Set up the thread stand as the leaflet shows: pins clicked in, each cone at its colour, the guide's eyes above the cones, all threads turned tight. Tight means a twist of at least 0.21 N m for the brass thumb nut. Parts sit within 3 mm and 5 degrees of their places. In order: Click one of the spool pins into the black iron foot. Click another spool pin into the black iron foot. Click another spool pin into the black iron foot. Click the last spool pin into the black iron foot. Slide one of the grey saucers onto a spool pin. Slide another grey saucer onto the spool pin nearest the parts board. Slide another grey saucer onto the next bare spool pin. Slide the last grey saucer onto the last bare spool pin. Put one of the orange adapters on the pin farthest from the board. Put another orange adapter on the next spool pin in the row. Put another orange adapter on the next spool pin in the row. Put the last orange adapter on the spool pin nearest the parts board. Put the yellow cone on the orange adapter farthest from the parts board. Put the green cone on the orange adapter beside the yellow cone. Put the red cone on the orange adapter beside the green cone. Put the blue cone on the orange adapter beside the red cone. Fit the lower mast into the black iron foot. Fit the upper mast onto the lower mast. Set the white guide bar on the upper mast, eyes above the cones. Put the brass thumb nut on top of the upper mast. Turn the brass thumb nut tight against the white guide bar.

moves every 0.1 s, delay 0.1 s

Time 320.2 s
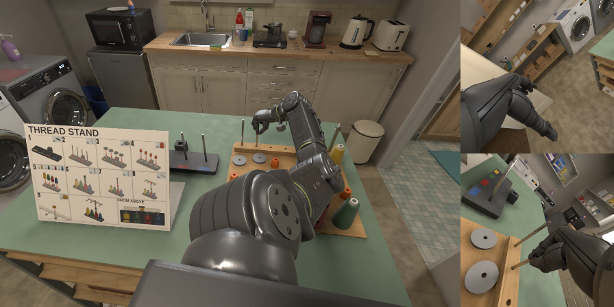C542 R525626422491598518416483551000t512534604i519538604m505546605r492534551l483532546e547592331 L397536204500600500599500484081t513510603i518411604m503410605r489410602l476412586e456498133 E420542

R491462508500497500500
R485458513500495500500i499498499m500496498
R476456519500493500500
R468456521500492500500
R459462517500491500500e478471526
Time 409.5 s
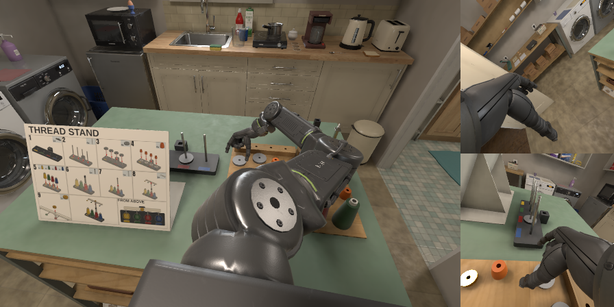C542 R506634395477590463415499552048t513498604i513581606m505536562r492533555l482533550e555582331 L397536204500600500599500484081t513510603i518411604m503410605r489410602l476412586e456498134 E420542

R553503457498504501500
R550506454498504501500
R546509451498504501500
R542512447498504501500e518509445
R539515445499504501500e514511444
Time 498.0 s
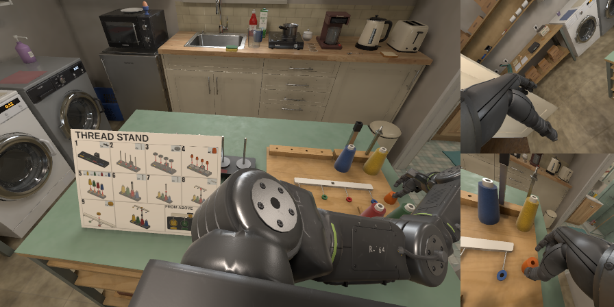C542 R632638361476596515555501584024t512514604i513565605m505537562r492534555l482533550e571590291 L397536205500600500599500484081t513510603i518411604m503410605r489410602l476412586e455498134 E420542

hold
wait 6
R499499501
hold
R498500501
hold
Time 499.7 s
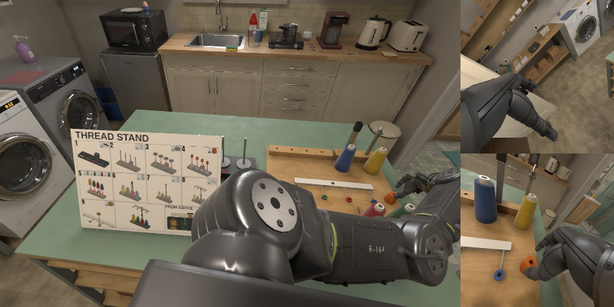C542 R632639361477596515555500583024t513514604i513565605m505537562r492534555l482533550e571590292 L397536205500600500599500484081t513510603i518411604m503410605r489410602l476412586e456498134 E420542

R500512500
R500513500500501500500
R500512500
R500509499
R500506499
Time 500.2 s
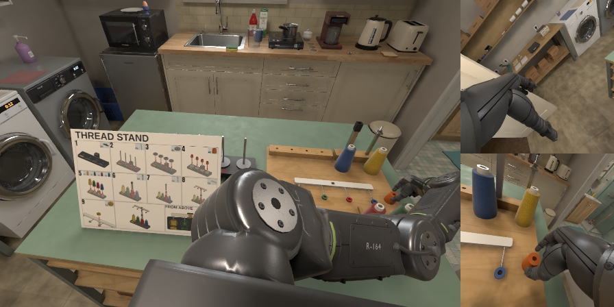C542 R632643361477596515556500583023t513515604i513564605m505537562r492534555l482533550e570590293 L397536205500600500599500484081t513510603i518411604m503410605r489410602l476412586e456498134 E420542

hold
R499501500
hold
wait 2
Rt500503500i500497500
Rt500505500i500495500
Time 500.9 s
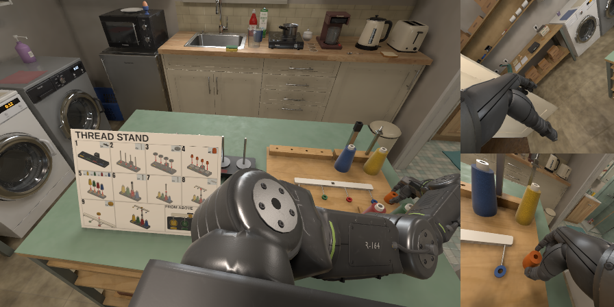C542 R632645361477596515556500583023t513515605i513564605m505537562r492534555l482533550e570591294 L397536205500600500599500484081t513510603i518411604m503410605r489410602l476412586e456498134 E420542

Ri500495500
Rt500504500i500495500
hold
Rt501508498i501492498m500500499r500500499l500501499
Rt500501500i500499500m500500501r500500501l500500501
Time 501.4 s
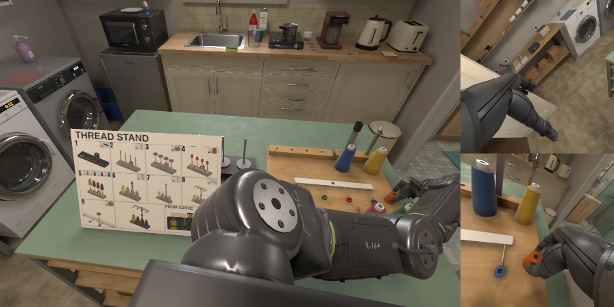C542 R632645361477596515556500583014t513520605i513558605m505537562r492534555l482533550e570591294 L397536205500600500599500484081t513510603i518411604m503410605r489410602l476412586e456498134 E420542

Rt500506499i500494499m500500499r500500499l501500500
Rt500511497i501489497m500500497r500500498l500500498
Rt501514496i502485496m500500497l501500498
Rt501512497i502488497m500500497r500500498l501500498
R499497500m500500497r500500498l501500498
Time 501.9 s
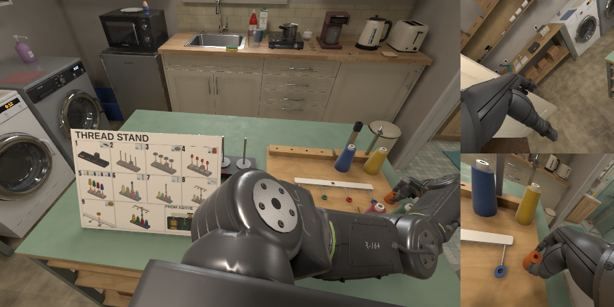C542 R632645361477596515556500583011t513522604i513556605m505537559r492534553l482533548e570591294 L397536205500600500599500484081t513510603i518411604m503410605r489410602l476412586e456498134 E420542

R497493500500499500500t501509498i501490498r500500498
R491484502500498500500t501508498i501492498m500500497r500500498l500500498
R483475505500497500500t501506499i500494498r500500498l500500498
R472466508500495500500t501504500i500495499r500500498l500501499
R462460511500494500500t500503499i500496499r500501499e494513479
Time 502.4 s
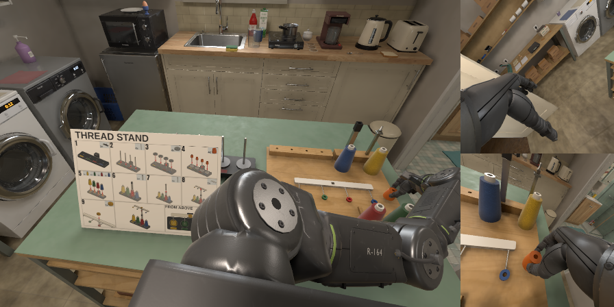C542 R629639362477596515554500584012t513522604i513556605m505537555r492534550l482533545e570592291 L397536205500600500599500484081t513510603i518411604m503410605r489410602l476412586e455498134 E420542

R456456513500493501500t500503499i500497499m500500501r500501500l500501501e493512483
R453454514500492501500i500498499m500500502r500501501e495509488
R452453514500492501500t500503500m500500503r500500502l500500502e501499488
R452453514500491501500t501507499i501494499e504493490
R451454515500491501500t501511498i502488498m500501500r500500499l500500499
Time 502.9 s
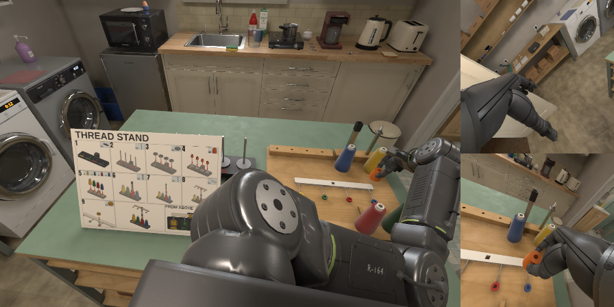C542 R611621367476596512546500589013t513521604i512557605m505537557r492534551l482534546e569595283 L397536205500600500599500484081t513510603i518411604m503410605r489410602l476412586e456498134 E420542

R450457515501491501500t501514496i502485496m500500498
R447464516501492501500t501512497i502488497r500500498
R444472517502492500500t500509498i501491498m500500498r500500498l500501498
R440482518503492500500t500506499i501493499m500501498r500501498
R437490519503491499500t500505499i500495499m500501499l500500499e496506505
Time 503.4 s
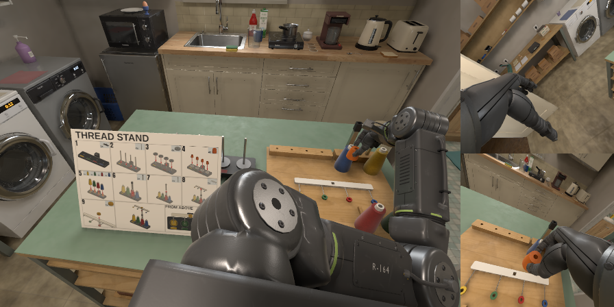C542 R589605373475596511535498594011t513522604i513556605m505537555r492535549l482535544e570593282 L397536205500600500599500484081t513510603i518411604m503410605r489410602l476412586e456498134 E420542

R435496519504491499500t501503499i501496499m500500501r500500501l500499501
R434498520504491499500i501497499m500499503r500500502l501499502
R434499520504491499500t501502499m500499503r500499503l501499503
R434499520504491499500t500502500i500498500m500500503
R434499520503492499500t500503500i500497500r500499502l500500502e496504519
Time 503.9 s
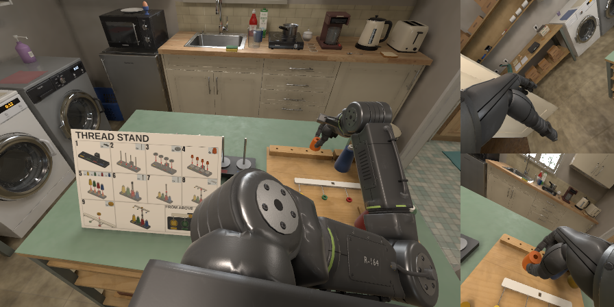C542 R562604381476596513523493597013t513521604i513557605m505536557r492535551l482533546e568597285 L397537205500600500599500484081t513510603i518411604m503410605r489410602l476412586e456498134 E420542

R434499520503492500500t500507499i500493498e500497522
R435499520501492500500t500506499i500494498m500500499r500501499l500500499
R435500519499491501500t500505499
R435499520497491501500t500504499i500496499r500500499l500500499e496491539
R435499520496492502500i500497500m500500501r500500501l500500501e497484543
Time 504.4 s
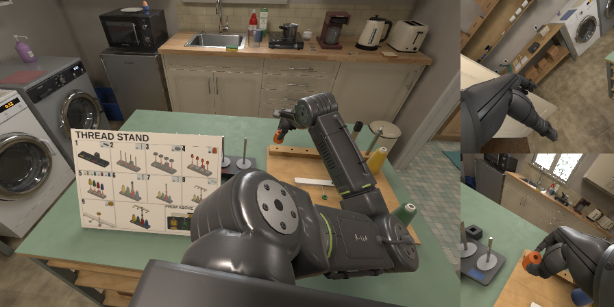C542 R534604389476596511511491599012t513521605i512556605m506537557r492535551l482533546e566596296 L397536205500600500599500484081t513510603i518411604m503410605r489410602l476412586e456498134 E420542

R436499520495492502500t500503500m500500502e494483545
R438501519495492502500r500500502
R445501517496493501500t500502500i501497499m500500502l500500501
R454502514497494501500
R469502509498496501500r500500501l500500501
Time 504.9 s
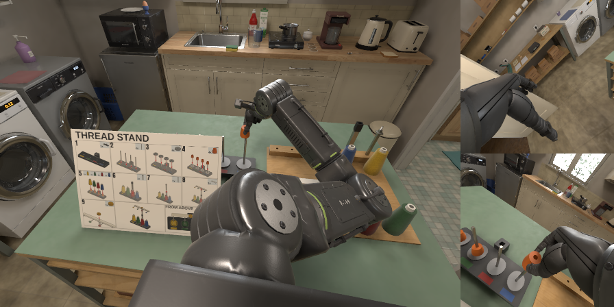C542 R508604397473596502500498600013t512521605i513557605m506537560r492534553l482533548e562591314 L397536205500600500599500484081t513510603i518411604m503410605r489410602l476412586e456498134 E420542

R481503505i500498500m500500501
R492501502499499501500
hold
R500499499r500499501l501500501
hold
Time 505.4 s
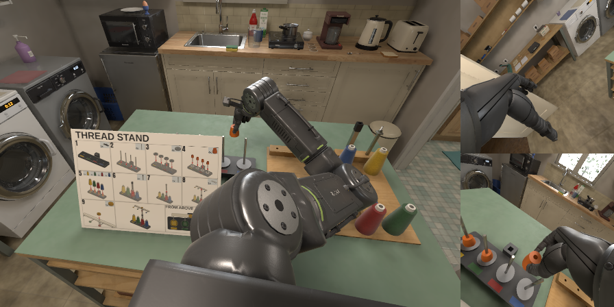C542 R501605399472596499497500600013t512521605i513557606m506537561r492534554l482533549e558591321 L397536205500600500599500484081t513510603i518411604m503410605r489410602l476412586e456498134 E420542

Rm500500501
hold
hold
hold
hold
R502499498
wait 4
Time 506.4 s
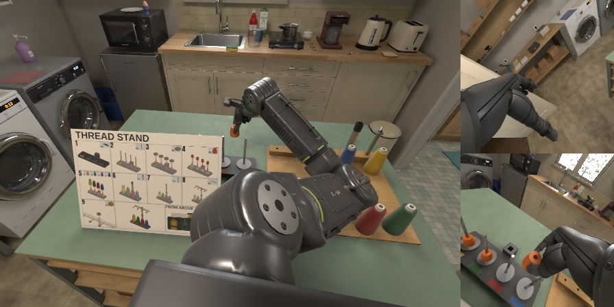C542 R502605399472596499497500600013t512521605i513557606m506536561r492534555l483533549e559591320 L397536205500600500599500484081t513510603i518411604m503410605r489410602l476412586e456498134 E420542

R497499498
R492499498
R484499498501500499500
R478500498
R477502498
R481503498
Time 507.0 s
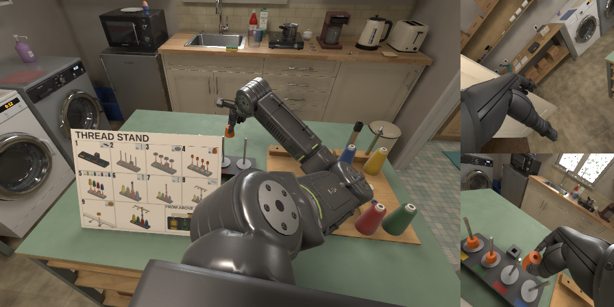C542 R496605398473596500497500600013t512521605i513557606m506536561r492534555l483533549e557591322 L397536205500600500599500484081t513510603i518411604m503410605r489410602l476412586e456498134 E420542

R488504499
R494505499
R498505499
hold
hold
